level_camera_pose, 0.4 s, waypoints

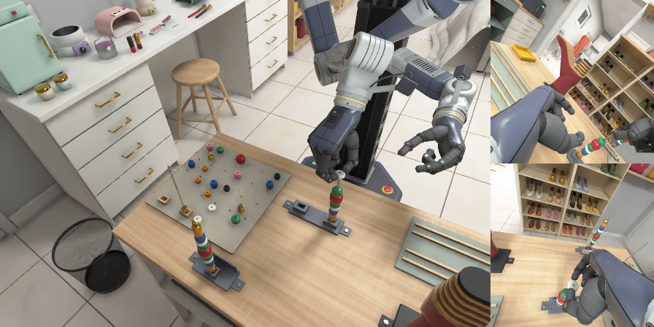R 145 479 418, 16 95 -27, -85 0 -53, 7, tips 16 30 107, 18 61 108, 6 44 65, -10 42 57, -22 41 52. L 302 480 456, -93 18 -32, -32 0 95, 21, tips 15 -21 125, 15 -72 125, 6 -44 74, -10 -40 66, -22 -39 60. Base. Camera 652, -7 71 70, 100 9 0
R536620355516595473415500447007t500500500i500500500m500500500r500500500l500500500 L575620364407518468468500595021t500500500i500500500m500500500r500500500l500500500 B500500500

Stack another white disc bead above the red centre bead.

R536624354516595473415500447000t500504498i501494497r500499501l501499501 Lm500500499r500501500
